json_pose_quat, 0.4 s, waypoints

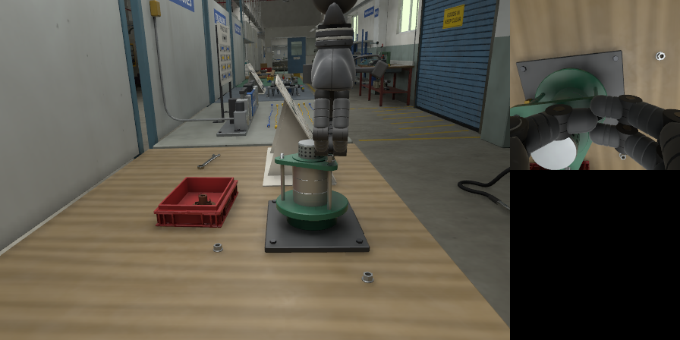R 224 -758 160, 1 0 -100, 99 14 1, 0, tips 0 -9 157, 15 5 158, -15 5 158. Base. Camera 857 -640 329, -88 -37 -29, -37 93 -4
{"arm": {"position": [0.224, -0.758, 0.160], "rotation": [0.005, 0.654, 0.756, 0.002], "gripper": 0.000, "thumb": [0.000, -0.009, 0.157], "index": [0.015, 0.005, 0.158], "middle": [-0.015, 0.005, 0.158]}, "base": [0.000, 0.000, 0.000]}

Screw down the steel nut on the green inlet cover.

{"arm": {"position": [0.225, -0.755, 0.159], "gripper": 0.016, "thumb": [0.000, -0.022, 0.159], "index": [0.015, 0.019, 0.160], "middle": [-0.015, 0.019, 0.160]}}
